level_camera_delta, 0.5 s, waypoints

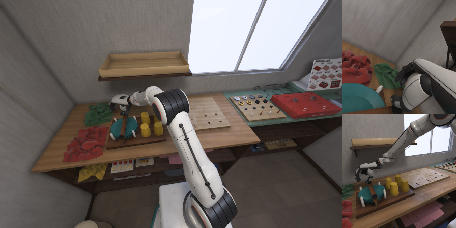R -416 615 654, -40 90 16, -83 -43 34, 44, tips 22 35 176, 34 100 178, 9 100 178, -14 58 94, -30 55 85. Base. Head -8 45. Camera 1590, 0 70 71, 100 0 0

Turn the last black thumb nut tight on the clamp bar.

R498502515501500500507t494494500i500500501m500500500r500500500l500500500 B500500500
